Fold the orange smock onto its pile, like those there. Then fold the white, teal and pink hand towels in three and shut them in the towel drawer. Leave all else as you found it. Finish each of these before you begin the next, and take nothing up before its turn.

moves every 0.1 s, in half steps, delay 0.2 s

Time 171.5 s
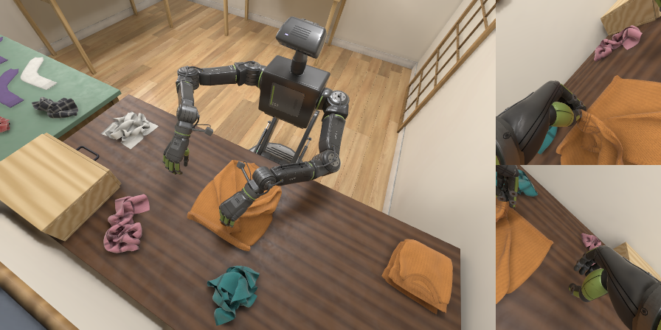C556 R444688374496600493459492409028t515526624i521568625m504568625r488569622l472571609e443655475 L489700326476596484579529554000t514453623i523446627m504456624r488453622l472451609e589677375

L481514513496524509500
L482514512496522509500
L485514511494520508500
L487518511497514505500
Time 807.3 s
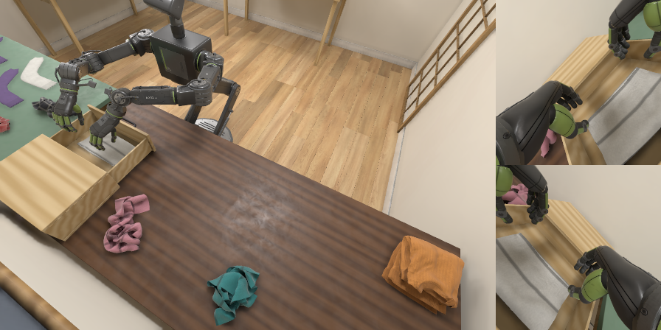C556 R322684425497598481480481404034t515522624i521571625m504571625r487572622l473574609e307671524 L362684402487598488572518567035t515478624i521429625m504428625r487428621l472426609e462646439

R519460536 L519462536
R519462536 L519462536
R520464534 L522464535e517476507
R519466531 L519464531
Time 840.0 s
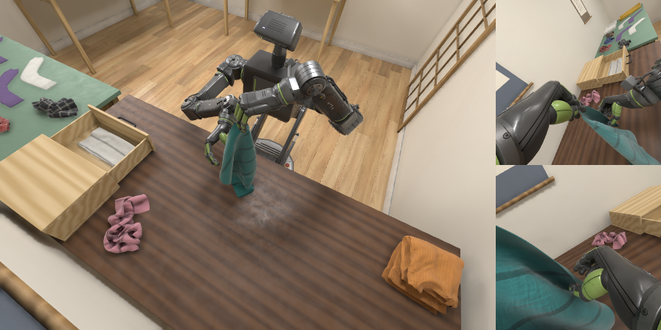C556 R486661365533547418407500462026t515526624i521567626m504567626r487568621l473570609e446682455 L503617368469595497595531509000t513444621i522449626m503454625r487453622l472451609e592629389

hold
hold
hold
hold
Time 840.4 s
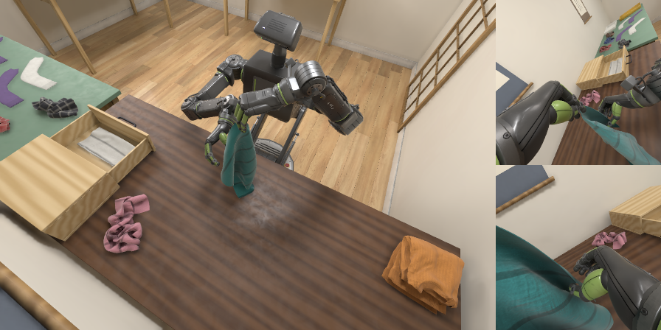C556 R486662365533547418407500462026t515526624i521567626m504567626r487568621l473570609e446682455 L503617368469595497595531509000t513444621i522449626m503454625r487453622l472451609e592629389

hold
hold
hold
hold
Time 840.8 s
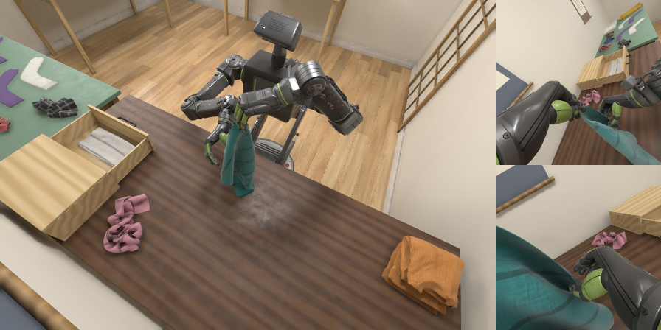C556 R486662365533547418407500462026t515526624i521567626m504567626r487568621l473570609e446682455 L503617368469595497595531509000t513444621i522449626m503454625r487453622l472451609e592629389

hold
hold
hold
hold
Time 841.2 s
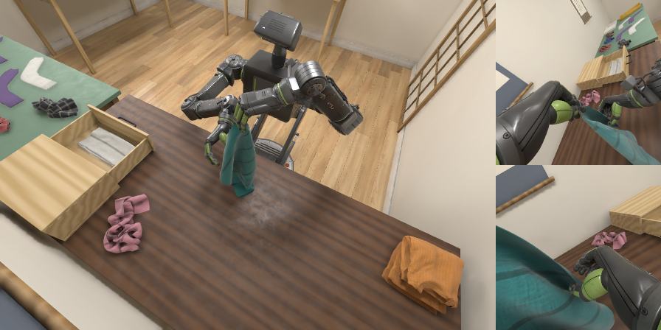C556 R486661365533547418407500462026t515526624i521567626m504567626r487568621l473570609e446682455 L503617368469595497595531509000t513444621i522449626m503454625r487453622l472451609e592629389

hold
hold
hold
hold
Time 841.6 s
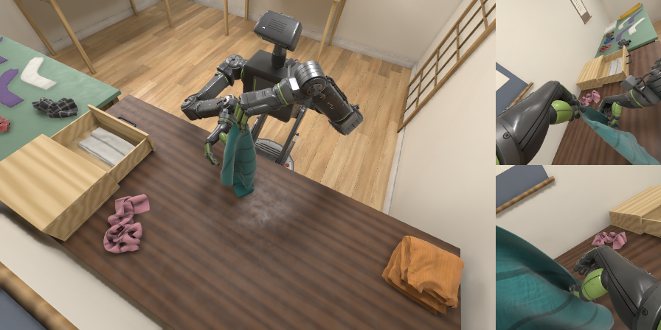C556 R486661365533547418407500462026t515526624i521567626m504567626r487568621l473570609e446682455 L503617368469595497595531509000t513444621i522449626m503454625r487453622l472451609e592629389

hold
hold
hold
hold
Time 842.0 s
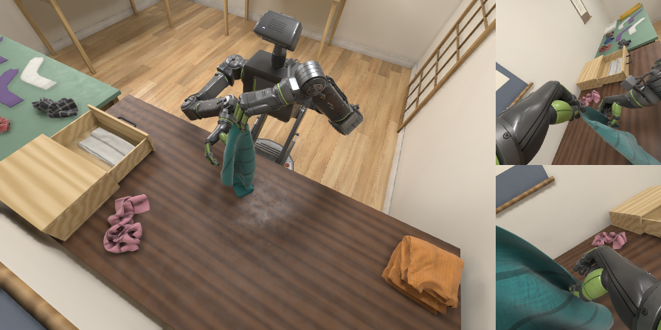C556 R486662365533547418407500462026t515526624i521567626m504567626r487568621l473570609e446682455 L503617368469595497595531509000t513444621i522449626m503454625r487453622l472451609e592629389

hold
R499508504502504501500
R500518507503508502500
R500522507505508503500
R500522507505508503500
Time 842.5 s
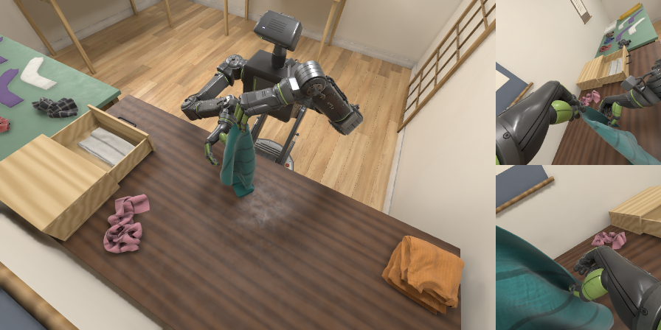C556 R486662365532547418407500463026t515526624i521567626m504567626r487568621l473570609e446682455 L503617368469595497595531509000t513444621i522449626m503454625r487453622l472451609e592629389

R497522508504508501500
R497520508503506500500e498504503
R495520507502504501500
R495518507503504502500
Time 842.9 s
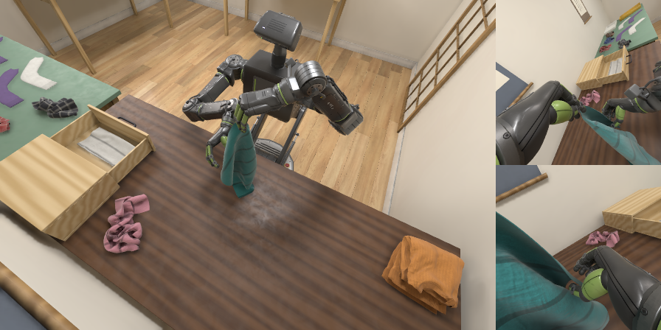C556 R486668366526550418405500469026t515526624i521567626m504567626r487568621l473570609e447684454 L503617368469595497595531509000t513444621i522449626m503454625r487453622l472451609e592629389

R495518507504504501500
R497516508503504500500
R497512505
R498504503
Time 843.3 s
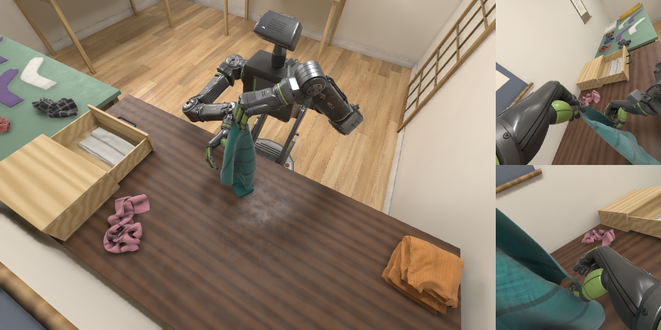C556 R485672367523553418404500472026t515526624i521567626m504567626r487568621l473570609e447685455 L503617368469595497595531509000t513444621i522449626m503454625r487453622l472451609e592629389

hold
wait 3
R498496503
hold
hold
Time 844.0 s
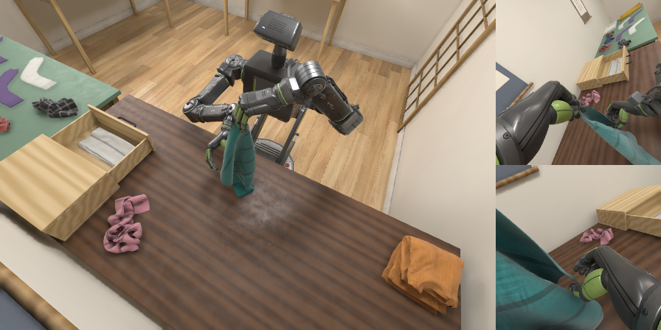C556 R484674367523553418404500473026t515526624i521567626m504567626r487568621l473570609e447686456 L503617368469595497595531509000t513444621i522449626m503454625r487453622l472451609e592629389

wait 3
R500498503t500505500i500495500m500494500r500496500l500495500
R502498504
R504500505i500494500m500494500r500496500
Rt500504500i500494500m500494500r500496500l500496500
R502500504t500504500i500494500m500494500r500496500l500496500
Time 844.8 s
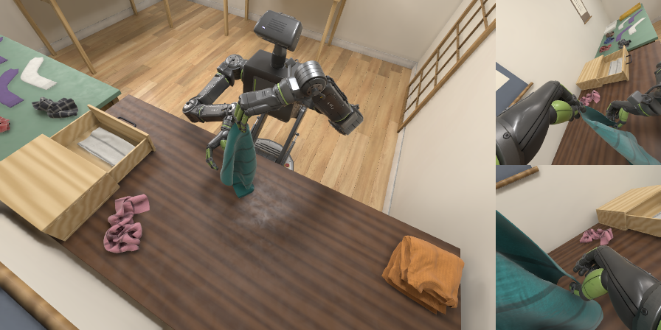C556 R484674368523553418404500473017t515530624i521563626m504562626r487564621l473566609e447687455 L503617368469595497595531509000t513444621i522449626m503454625r487453622l472451609e592629389

R503498502t500504500i500494500m500494500r500496500l500496500
R503498502t500504500i500494499m500494499r500496500l500496500
R502498504t500504500i500494499m500494499r500496500l500496500
Rt500504500i500494500m500494500r500496500l500496500
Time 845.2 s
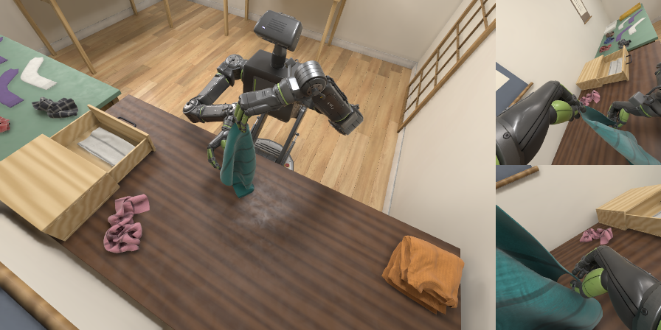C556 R485674368523553418404500473006t515535624i521556626m504556626r487560621l473561609e447687455 L503617368469595497595531509000t513444621i522449626m503454625r487453622l472451609e592629389

Rt500504500m500495500r500495500l500496500
Rt500506500i500495499m500495500r500495500l500496500
Rt500507499i500494498r501495500l500496500
Rt501511497i499493498m500496498r501493500l500493500
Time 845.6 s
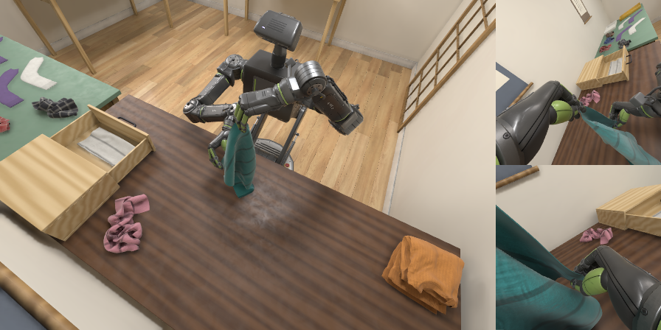C556 R485674368523553418404500473000t515536625i521552626m504550626r487555621l473556609e447687455 L503617368469595497595531509000t513444621i522449626m503454625r487453622l472451609e592629389

Rt503529488i498485493m501491495
Rt506543477i496477488m502487492r500496500
Rt507546473i497474486m502486492
Ri498473486
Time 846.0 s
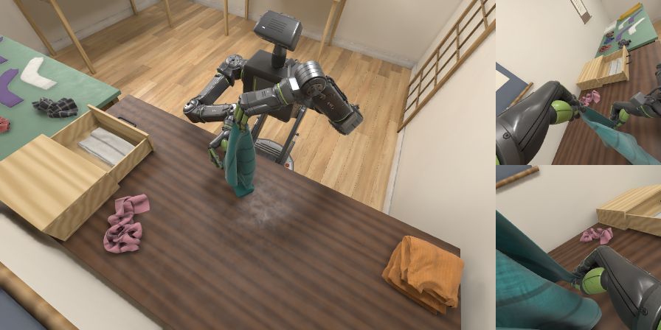C556 R485674368523553418404500473000t514536626i521550626m504549626r488548622l473550609e447687455 L503617368469595497595531509000t513444621i522449626m503454625r487453622l472451609e592629389

hold
hold
Rt509542475
hold
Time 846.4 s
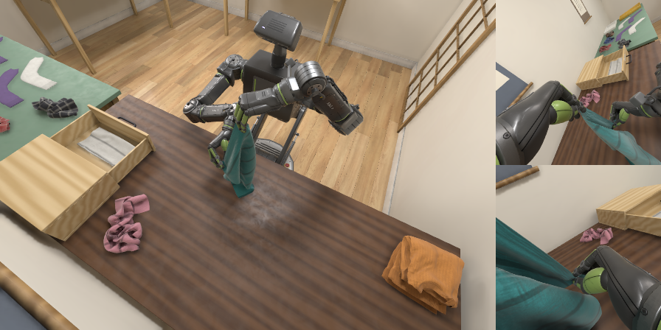C556 R485674368523553418404500473000t512541624i521547625m503549626r488547622l473549609e447687455 L503617368469595497595531509000t513444621i522449626m503454625r487453622l472451609e592629389

hold
hold
R485484514502492501500 L503494507
R470468525502484504500 L505494511500498500500
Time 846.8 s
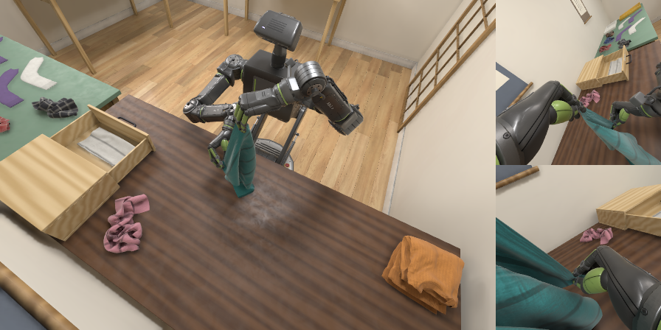C556 R485674368523553418404500473000t512541624i521548625m503549626r488547622l473549609e447687455 L503617368469595497595531509000t513444621i522449626m503454625r487453622l472451609e592629389

R462460532504480505500 L504494515500496500500
R465458532505480503500e456476535 L503494512500496500500
R468458531503480502500e456474537 L505496511500496500500
R469458529502478504500e460478538 L506496509500496500500
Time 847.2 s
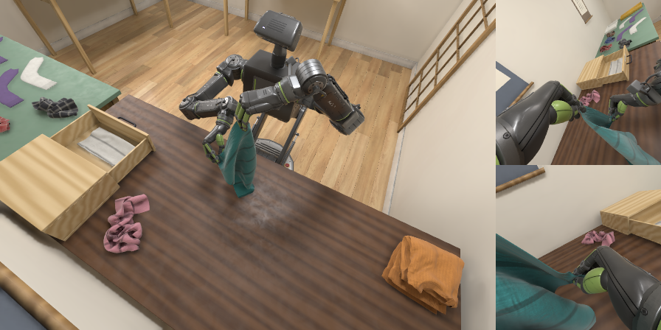C556 R480668373530556423407498463000t511542624i521547625m503549626r488547622l473549609e438683462 L504616370469595497594531511000t513444621i522449626m503454625r487453622l472451609e594629389

R472460529504480508500e472480529 L505496511
R475458529507480510500e475472524 L505496511500498500500
R477458528508480513500 L506496509500496500500
R477460528510480514500 L506496509
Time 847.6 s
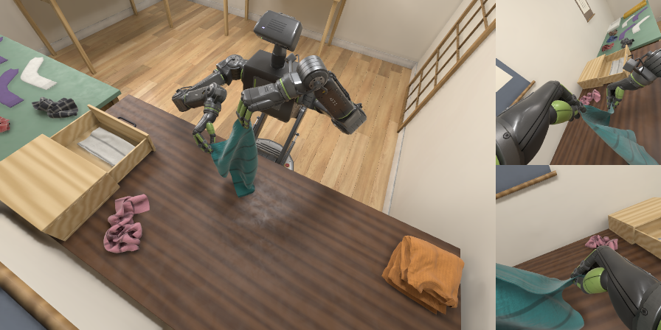C556 R474660379539559430414496449000t511542624i521547625m503549626r488547622l473549609e431678469 L505616371469595496594531513000t513444621i522449626m503454625r487453622l472451609e596629390

R480460528510480514500 L504494508500498500500
R480458528508480513500 L504494508500496500500
R480458528508480513500 L505496511
R483458527507480515500 L505496511500498500500
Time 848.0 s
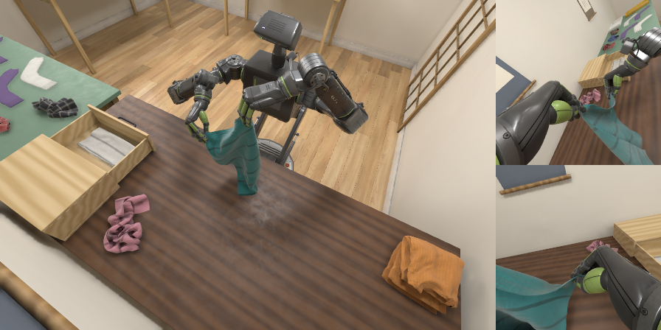C556 R470653385542567439422492437000t511542624i521547625m503550627r488547622l473549609e428673472 L506616372469595495594531515000t513444621i522449626m503454625r487453622l472451609e597628390

R486458527506480516500 L504496508500498500500
R490456525506480519500 L505496506500496500500
R493456524505480521500 L506496509
R495456524503482520500 L506496509500498500500
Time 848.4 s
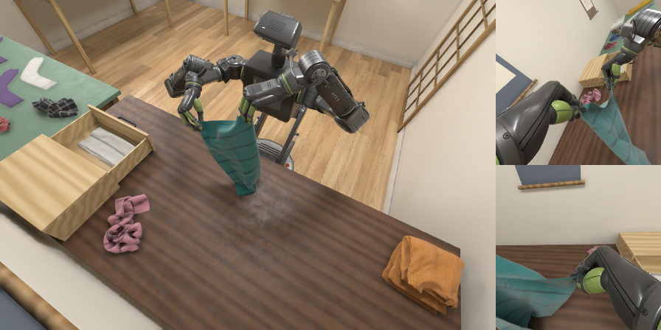C556 R466644391543575449434488426000t511542624i521547625m503550627r488547622l473549609e426666475 L507615374469595495594531517000t513444621i522449626m503454625r487453622l472451609e598628390

R495458524503482520500 L506496509500496500500
R494456523503480520500 L504494508
R494456523503480520500 L504494508500498500500
R496456522505482521500 L504496508500498500500
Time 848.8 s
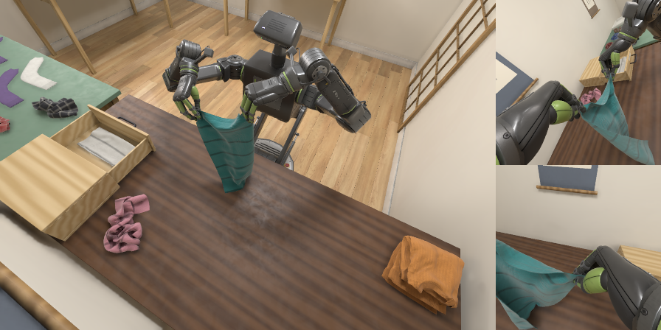C556 R464636396538582458447481417000t511542624i521547625m503550627r488547622l473549609e426659476 L508615375470595494593531519000t513444621i522449626m503454625r487453622l472451609e599628391

R500458520502484521500 L506496509498496499500
R502460518500486520500 L506496509
R501462516500486520500 L506496509500498500500
R501462516499486522500 L504496508500496500500
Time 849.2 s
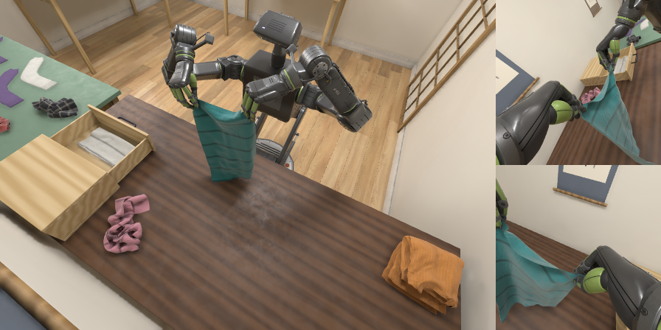C556 R463626401529589465464476410000t511543624i521547625m503550627r488547622l473549609e427649475 L509614377470595493593531521000t513444621i522449626m503454625r487453622l472451609e600627391

R502462514498486520500 L504494508
R502462514498486520500 L506496509500498500500
R502462514499488519500 L506496509500498500500
R504464515500488517500 L504496508500496500500
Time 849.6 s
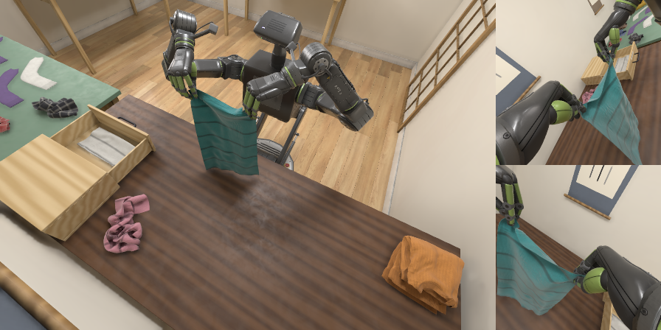C556 R462619403520592467476472407000t511543624i521547625m503550627r488547622l473549609e429644475 L509614378470595492592531523000t513444621i522449626m503454625r487453622l472451609e601627391

R502476511499492512500 L504496505
hold
hold
R502500501500500500500
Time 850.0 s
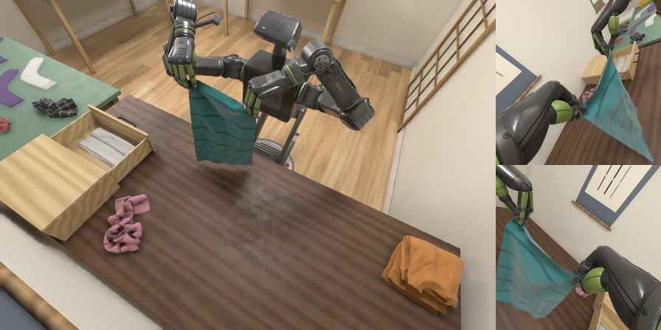C556 R463613406511594468488469406000t511543624i521547625m503550627r488547622l473549609e431638475 L510613379470595492592531525000t513444621i522449626m503454625r487453622l472451609e601626392

L500498503
hold
R500498503
hold
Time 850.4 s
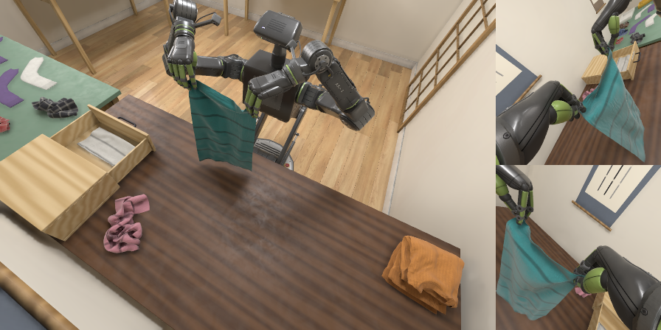C556 R462613406511594468488469406000t511543624i521547625m503550627r488547622l473549609e431638475 L510613379471595492592531525000t513444621i522449626m503454625r487453622l472451609e601626392

hold
hold
hold
hold
